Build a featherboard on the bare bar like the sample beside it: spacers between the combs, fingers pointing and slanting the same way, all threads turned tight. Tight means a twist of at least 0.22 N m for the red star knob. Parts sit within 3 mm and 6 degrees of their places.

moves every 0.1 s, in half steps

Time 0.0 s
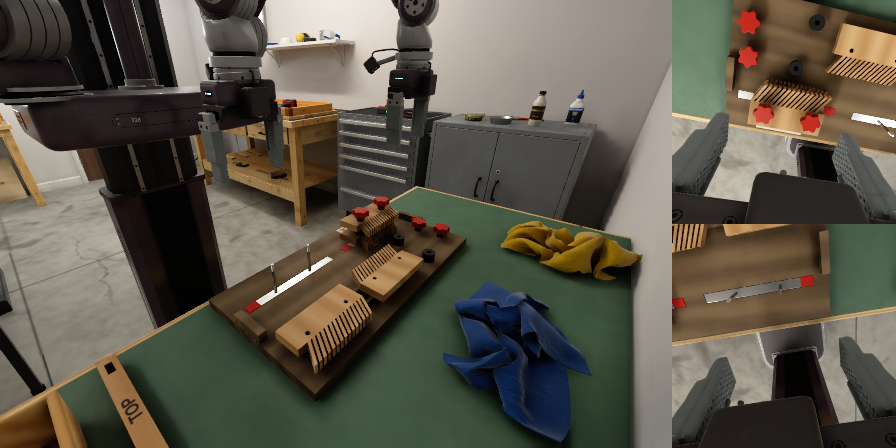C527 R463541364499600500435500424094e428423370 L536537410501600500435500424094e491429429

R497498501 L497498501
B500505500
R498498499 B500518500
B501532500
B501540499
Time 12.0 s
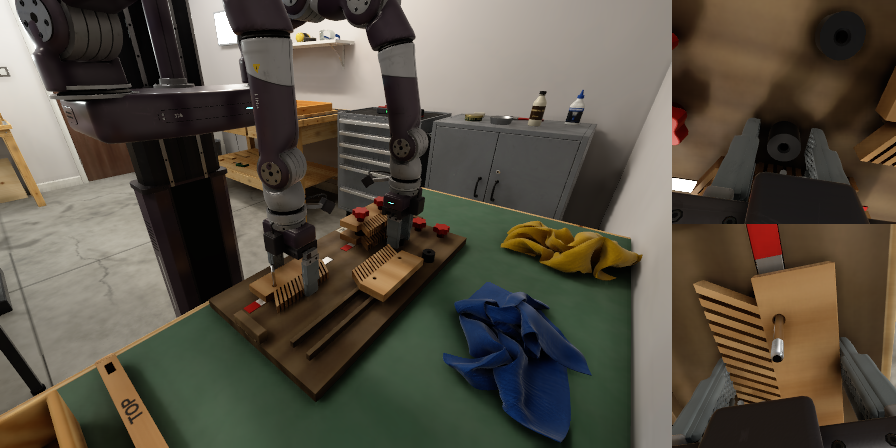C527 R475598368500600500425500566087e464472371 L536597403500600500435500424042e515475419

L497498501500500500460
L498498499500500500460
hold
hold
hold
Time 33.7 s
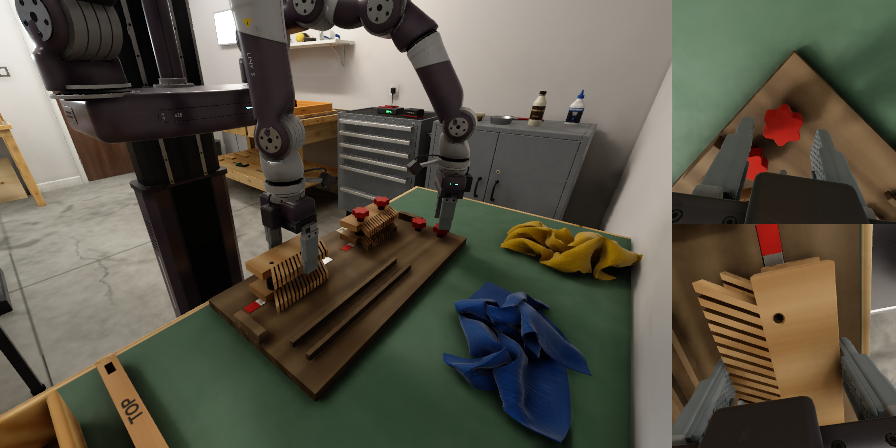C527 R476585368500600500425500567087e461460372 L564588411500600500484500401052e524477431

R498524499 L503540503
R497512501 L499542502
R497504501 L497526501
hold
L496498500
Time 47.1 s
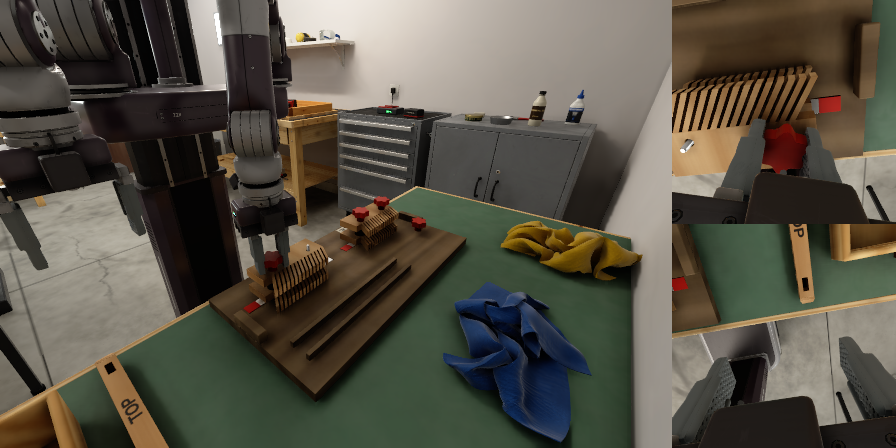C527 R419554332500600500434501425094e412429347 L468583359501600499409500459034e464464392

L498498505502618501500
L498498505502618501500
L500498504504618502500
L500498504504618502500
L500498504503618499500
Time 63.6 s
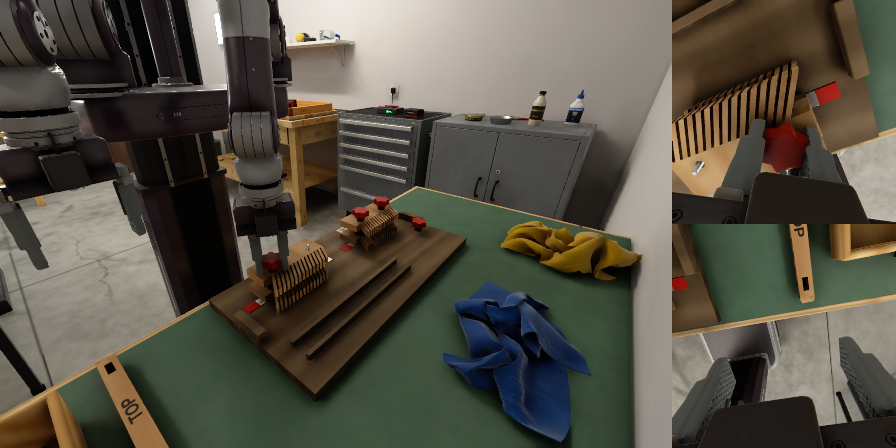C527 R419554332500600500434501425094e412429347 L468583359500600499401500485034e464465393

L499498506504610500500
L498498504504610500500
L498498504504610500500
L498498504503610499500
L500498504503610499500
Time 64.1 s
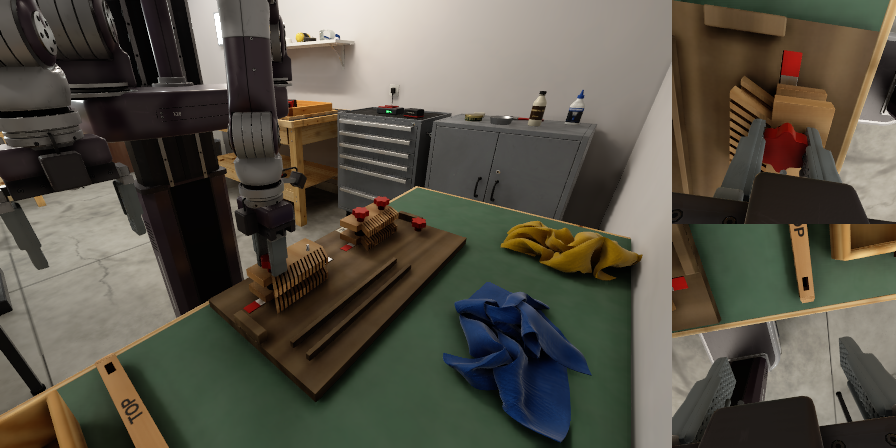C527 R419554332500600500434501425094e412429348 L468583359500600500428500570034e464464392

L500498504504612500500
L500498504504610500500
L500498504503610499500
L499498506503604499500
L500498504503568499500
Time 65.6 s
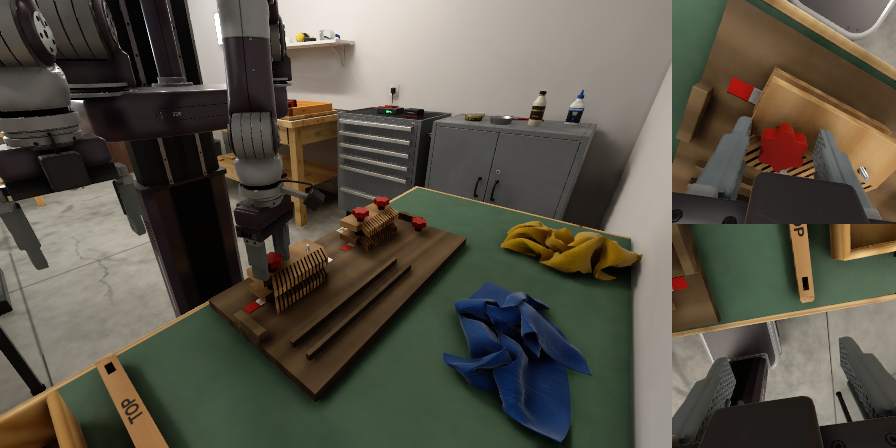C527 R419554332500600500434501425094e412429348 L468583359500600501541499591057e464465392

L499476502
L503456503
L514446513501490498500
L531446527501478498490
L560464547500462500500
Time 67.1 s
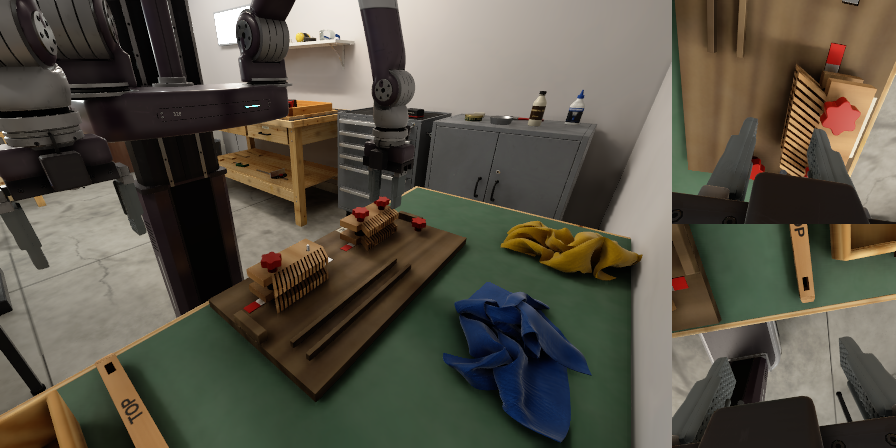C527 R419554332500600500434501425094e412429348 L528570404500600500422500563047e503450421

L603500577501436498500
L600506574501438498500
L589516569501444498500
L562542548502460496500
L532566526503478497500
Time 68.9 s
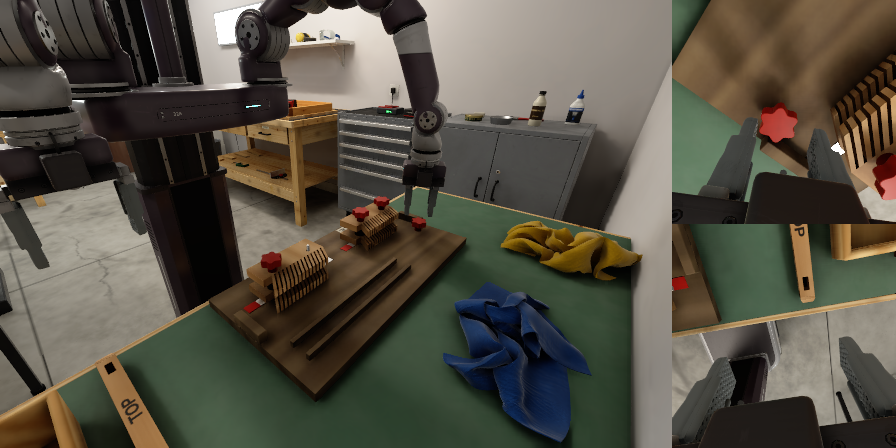C527 R419554332500600500434500425094e412429348 L551586420501600501402500519047e520467433

L505512502497498501500
L510526502497496501500
L506530501497496501500
L502530501
L499528502
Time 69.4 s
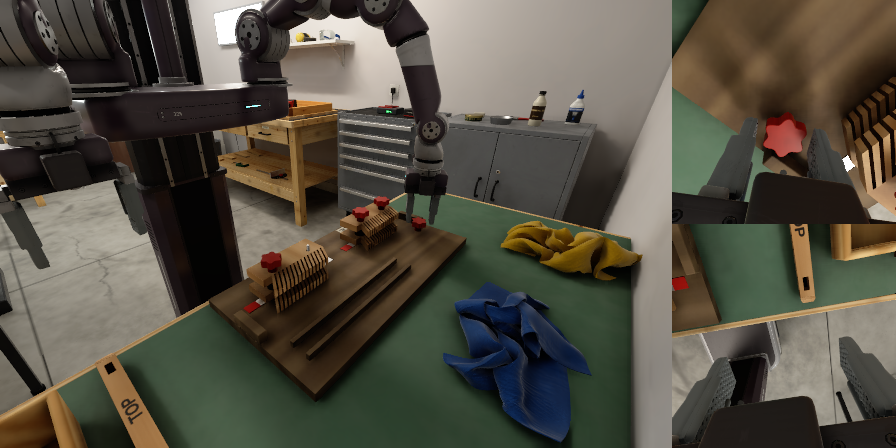C527 R419554332500600500434500425094e412429348 L553592420500600500401500516047e522474434

L497526501
L497516501
hold
hold
L499498502500500500460
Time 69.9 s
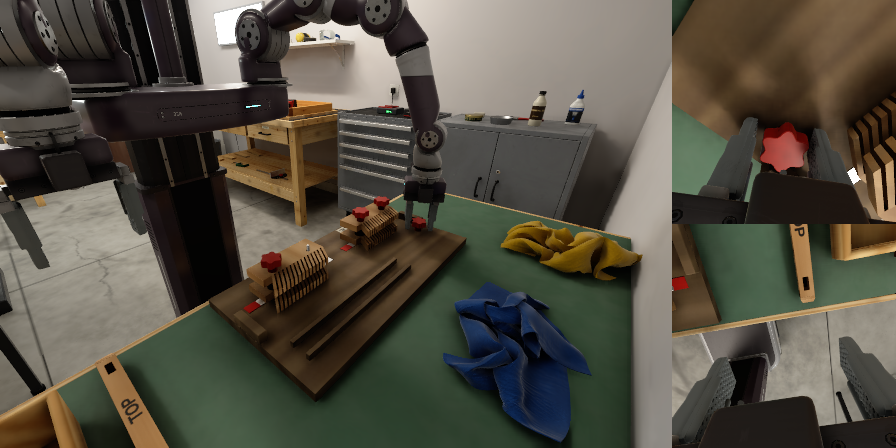C527 R419554332500600500434500425094e412429348 L552596420500600500401500516047e523477434

L500498500500500500460
L500498500501500498466
L497498501
L497498501500500500500
hold
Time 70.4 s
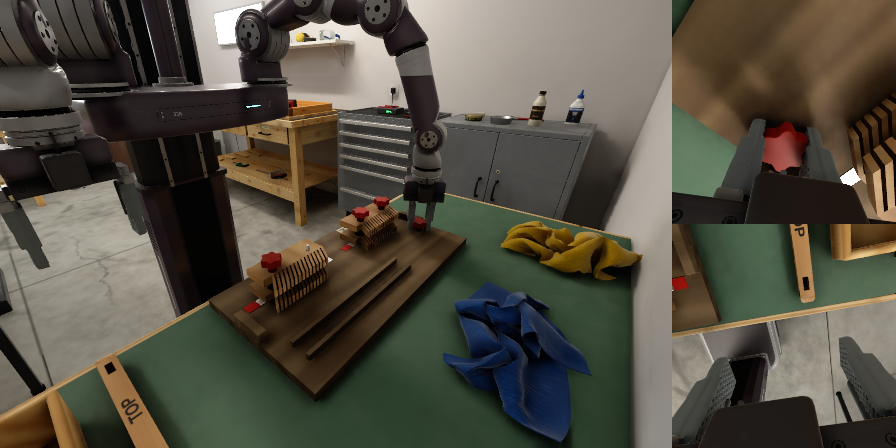C527 R419554332500600500434500425094e412429348 L552596420500600500401500517034e523477434

hold
hold
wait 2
L499476502
L497450501
L496420500500498500500
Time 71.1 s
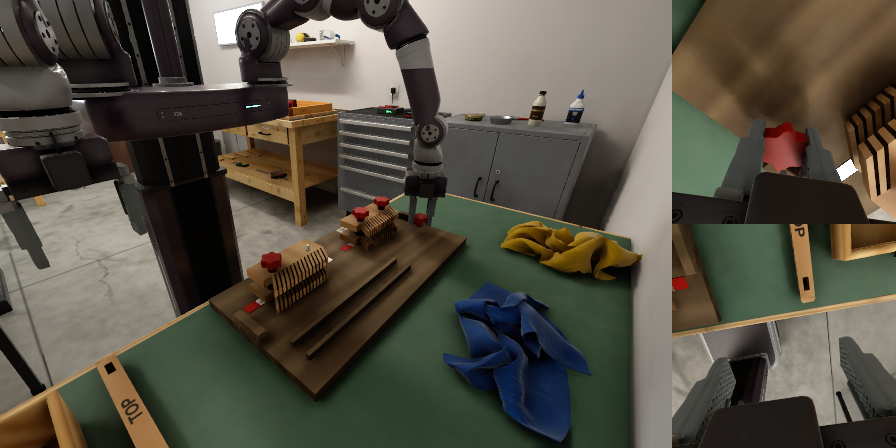C527 R419554332500600500434500425094e412429348 L553593420500600500401500517034e522472434

L491406496500490500500
L473418486499464502500
L452446474501434503500
L440472464502414501500
L430490460502404501500
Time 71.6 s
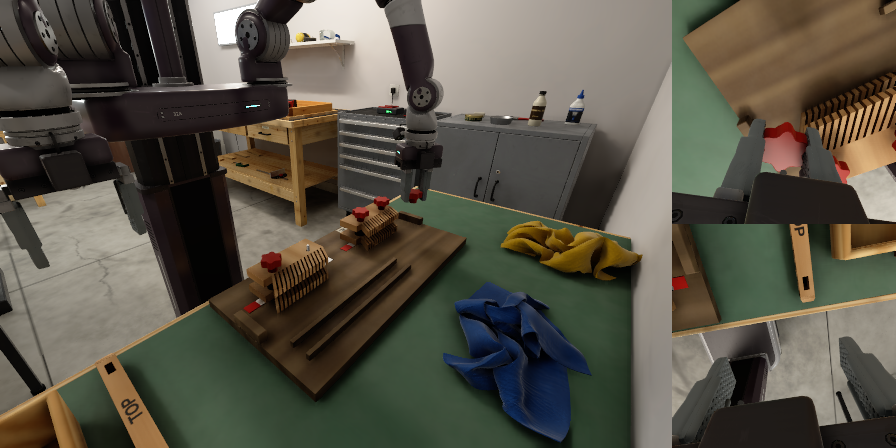C527 R419554332500600500434500425094e412429348 L544574415501600500404501473034e514456431

L429498459500400500500
L429500459499400502500
L429498459497400501500
L428498461500400500500
L428498461500400500500
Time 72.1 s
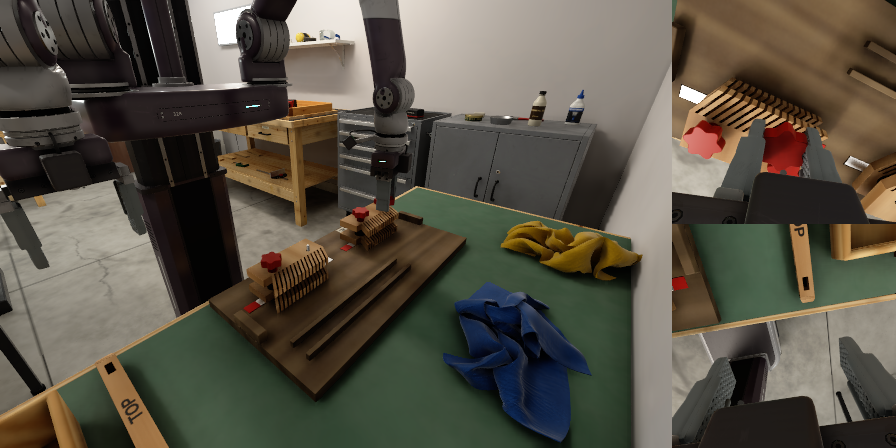C527 R419554332500600500434500425094e412429348 L525574404501600500464501407034e504452421

L429500459500400500500
L429500459500400500500
L429498459498400499500
L429498459498400499500
L428500461497400501500
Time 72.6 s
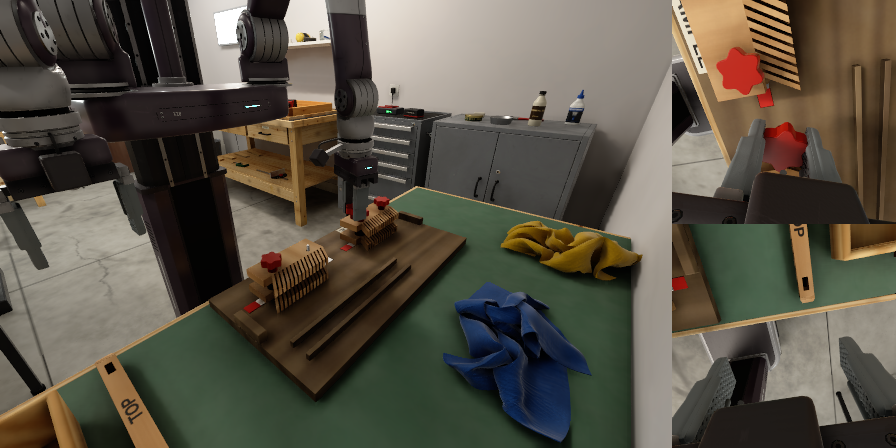C527 R419554332500600500434500425094e412429348 L506574392501600500554500416034e492451411

L428500461499400502500
L430500460500400500500
L430498460500402500500
L433500463498408499500
L451506473498430499500
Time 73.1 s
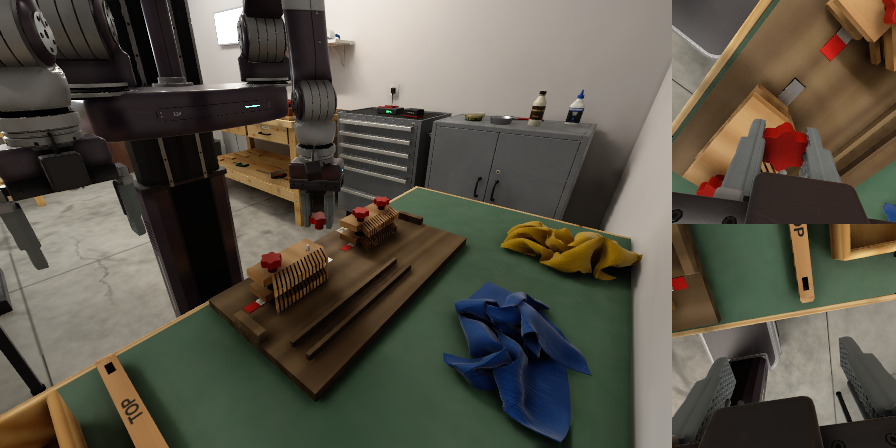C527 R419554332500600500434501425094e412429348 L487574381501600500600499490034e478451404

L472514485499458502500
L487510494499480502500
hold
hold
hold
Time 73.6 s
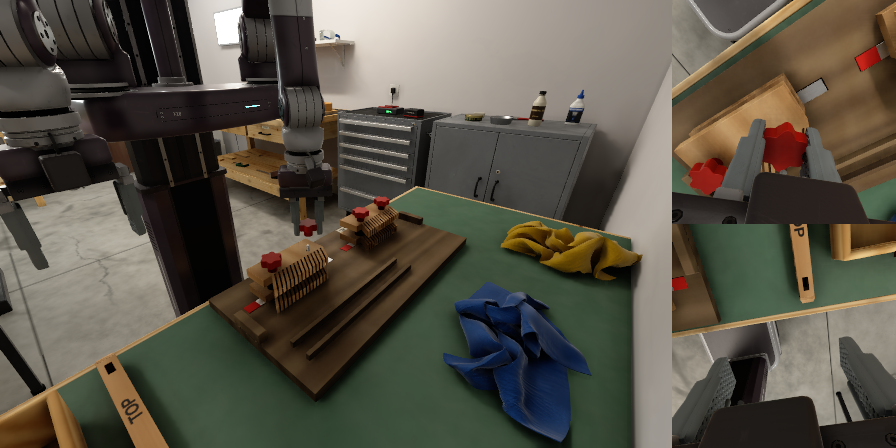C527 R419554332500600500434501425094e412429348 L483576379500600500599500510034e476453402

hold
hold
L500500500
L500504496
L499504493
L499504493
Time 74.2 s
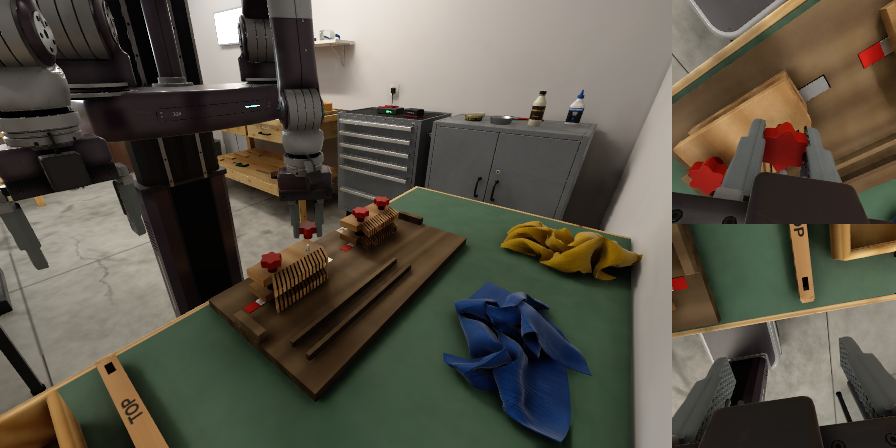C527 R419554332500600500434501425094e412429348 L483577378500600500600500510034e476454401

L499506493
L499506493
L501504494
L500504496
L500508500
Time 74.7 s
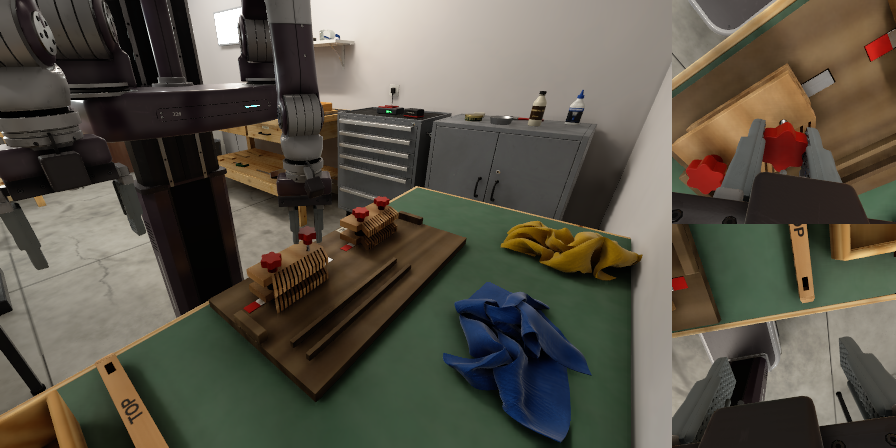C527 R419554332500600500434501425094e412429348 L483579375500600500600500510034e475456400

L499510502
L499510502
L499508502
L501512503
L501516503500522500500
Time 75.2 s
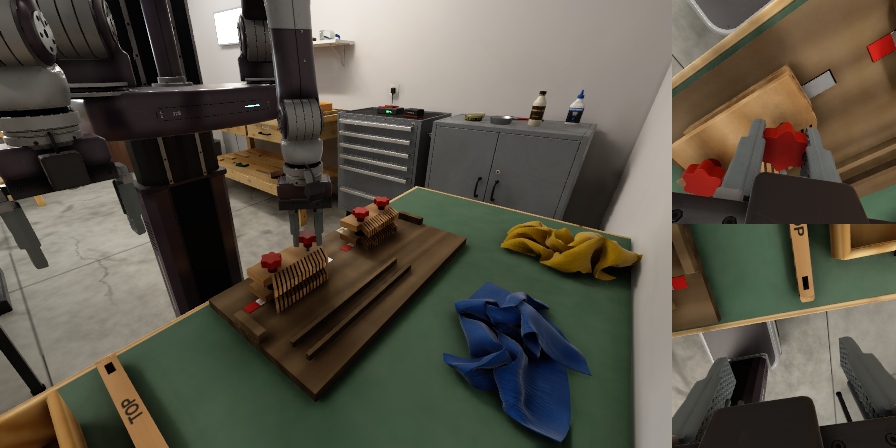C527 R419554332500600500434501425094e412429348 L483580376500600500600500510034e476458399

L501498503500500500500
hold
hold
L499494502
hold
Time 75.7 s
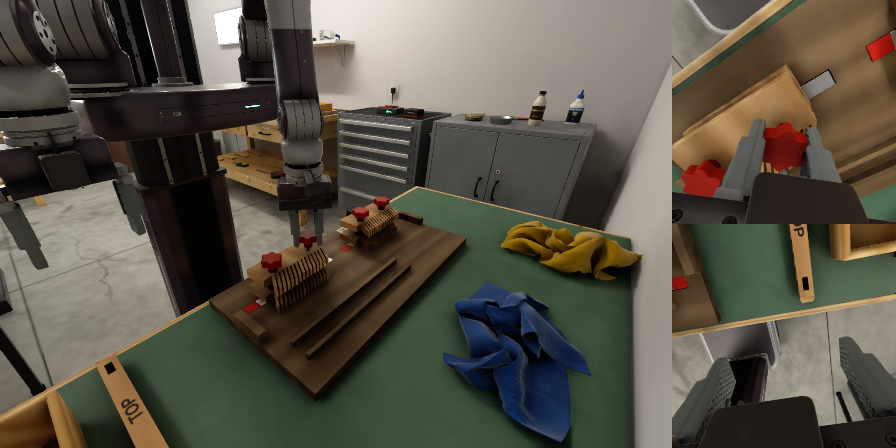C527 R419554332500600500434501425094e412429348 L483580376500600500600500510034e475458399

hold
L500500504
L499502506
L499502508
L498502505
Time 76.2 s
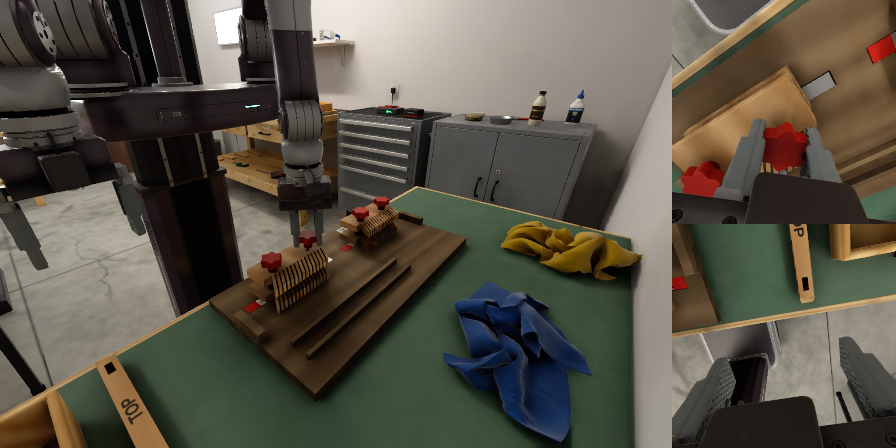C527 R419554332500600501434501425094e412429348 L483581376500600500600500510034e476458399

L498502504
L499502502
L499502502
L500502500
L500502500
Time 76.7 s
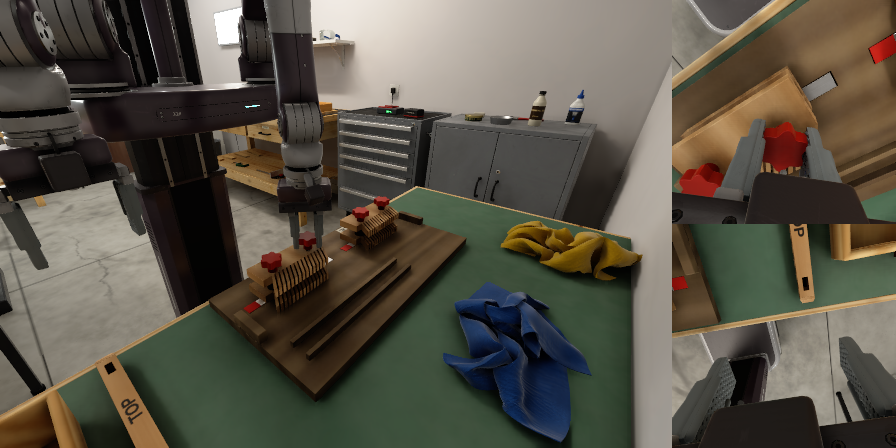C527 R419554332500600500434501425094e412429348 L483582376500600500600500510034e476459399

L502502501
hold
L503500503
L502502505
hold
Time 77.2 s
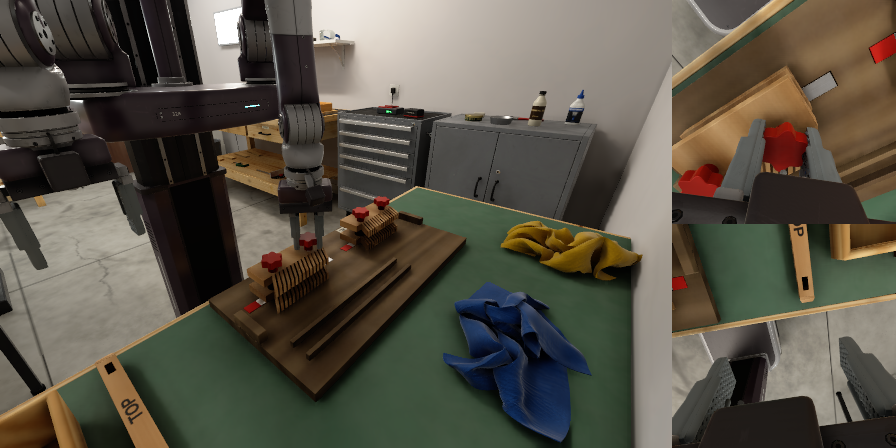C527 R419554332500600500434501425094e412429348 L483582376500600500600500510034e476459399

L501502507
L499502506
hold
hold
L498502504
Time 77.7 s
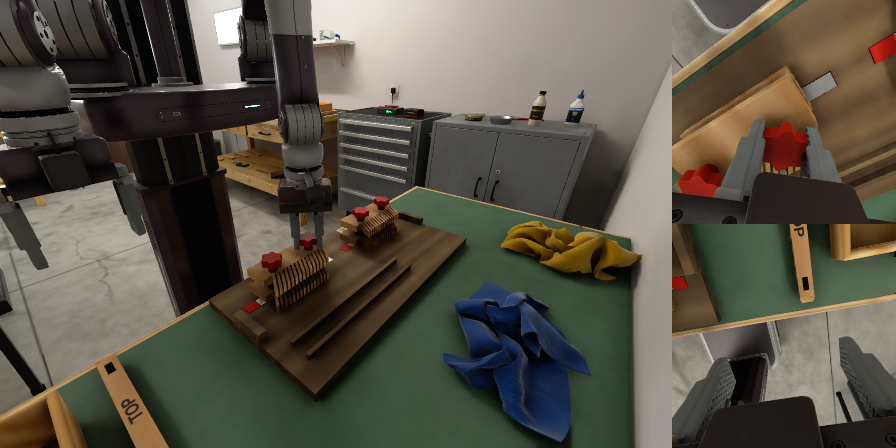C527 R419554332500600500434501425094e412429348 L483582376500600500600500510034e476459399

hold
hold
L498504504502546501500
L500506504502592501500
L498506504501612503500
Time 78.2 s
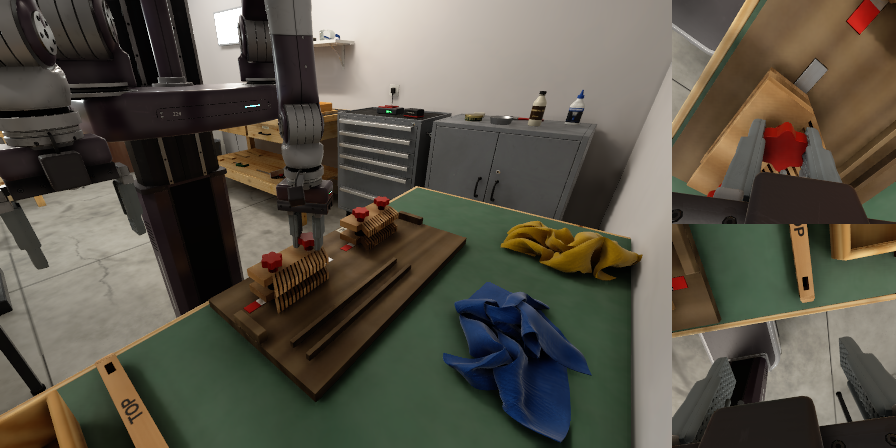C527 R419554332500600500434501425094e412429348 L483582376500600500597500477034e476459399

L498506504502612501500
L498506504502612501500
L498506504502612501500
L498506504502612501500
L498506504502612501500
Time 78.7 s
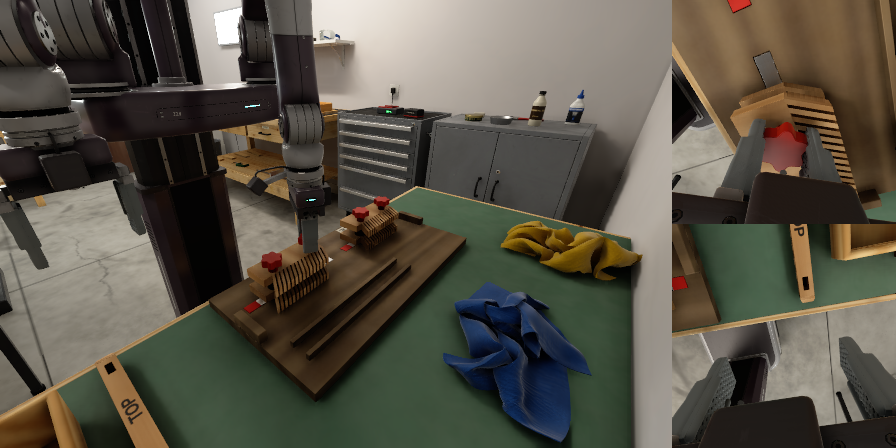C527 R419554332500600500434501425094e412429348 L483582376500600499520499402034e476459399

L498506504502612501500
L498506504502614501500
L498506504502614501500
L498506504502612501500
L498506504502612501500
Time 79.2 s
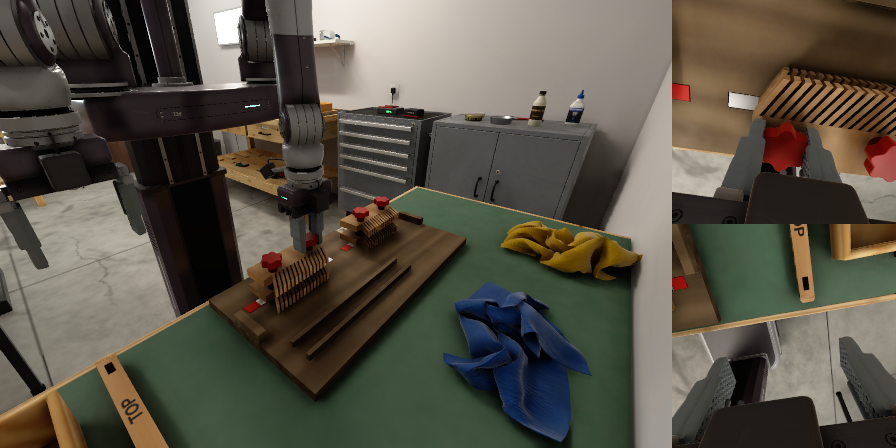C527 R419554332500600500434501425094e412429348 L483582376500600499425499434034e476460399

L500506504502612501500
L500506504502612501500
L499506506500612500500
L499506506500614500500
L500506504502614501500
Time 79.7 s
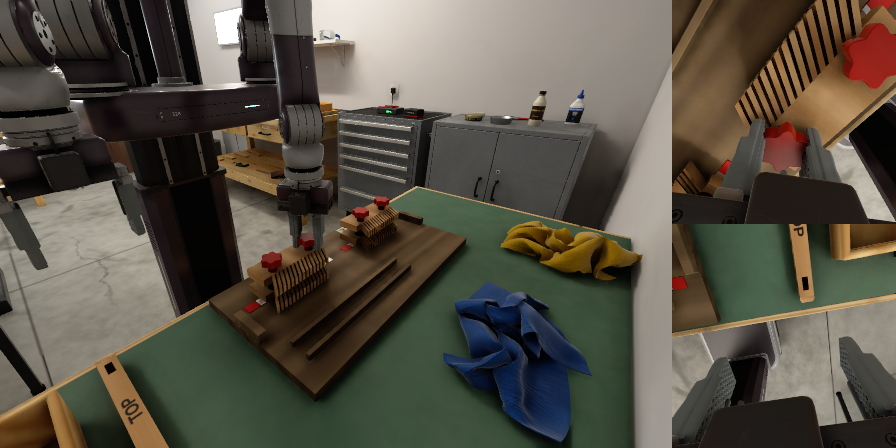C527 R419554332500600500434501425094e412429348 L483582376500600500405500531034e476460399

L500504504502612501500
L500504504500612500500
L500506504500612500500
L500506504500614500500
L500504504500614500500
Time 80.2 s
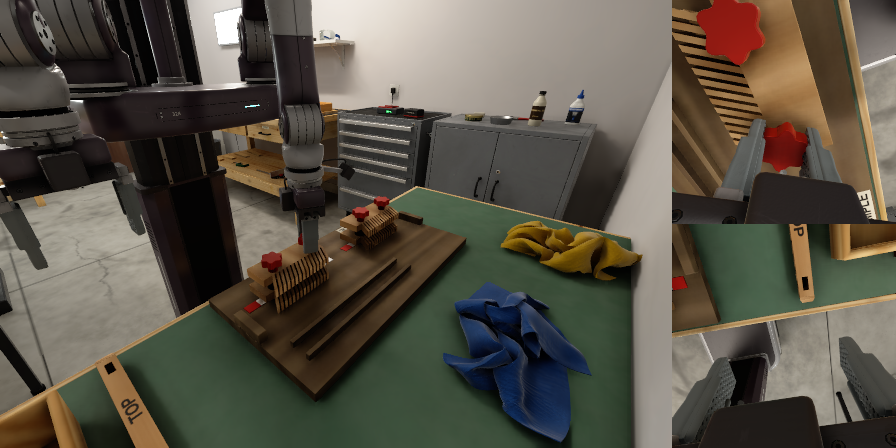C527 R419554332500600500434501425094e412429348 L483582376500600500469500595034e476460399

L500504504500612500500
L500504504499612502500
L500504504501612503500
L500504504500614500500
L500504504499604502500
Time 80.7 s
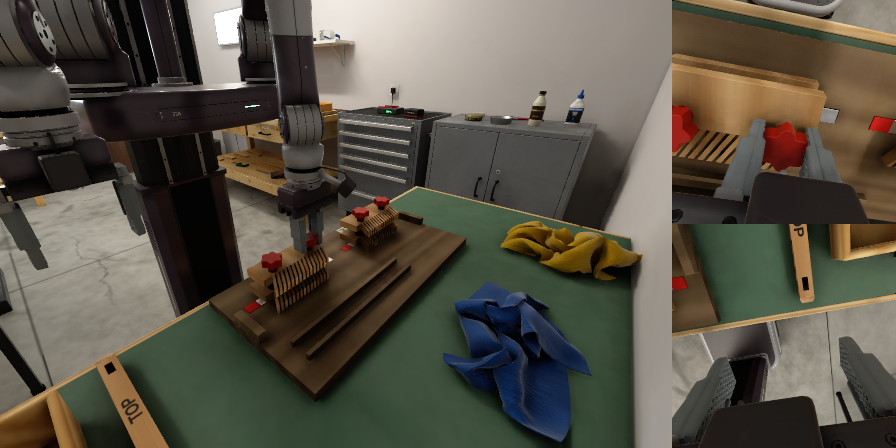C527 R419554332500600500434501425094e412429348 L483582376500600500573500568034e476460399

L500504504500566500500
L500504504500526500500
hold
hold
L498502504502450501519
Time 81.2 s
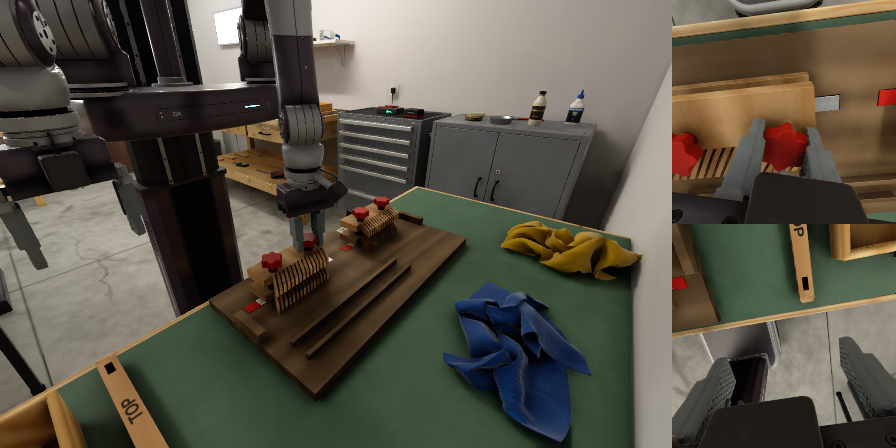C527 R419554332500600500434501425094e412429348 L483582376500600500583500556036e476460399

L498502504502402501500
L499500502501384498500
L500498504501384498500
L498496504499382497500
L499498502501380498500
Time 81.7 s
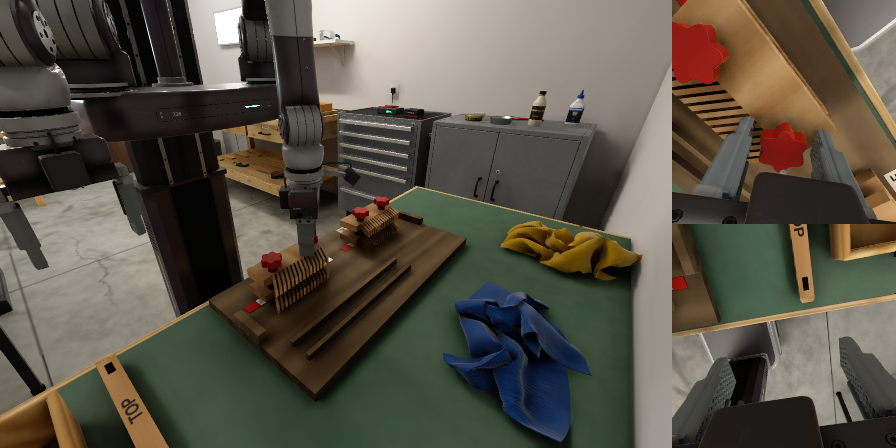C527 R419554332500600500434501425094e412429348 L483583376500600500500500600053e476460399

L499498502501382498500
L501498503501382498500
L501498503501382498500
L501500503501382498500
L499500502501382498500
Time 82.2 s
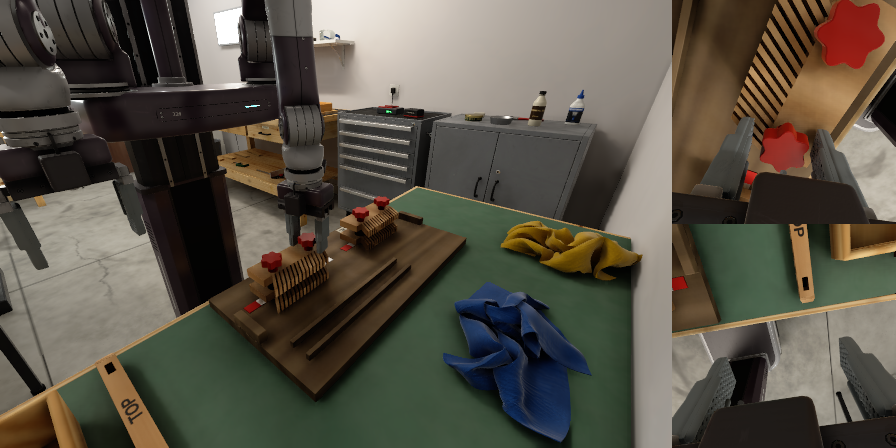C527 R419554332500600500434501425094e412429348 L483583376500600501411500545053e476460399

L498498504498382499500
L498498504498382499500
L501498503501382498500
L499500502501384498500
L499500502501382498500
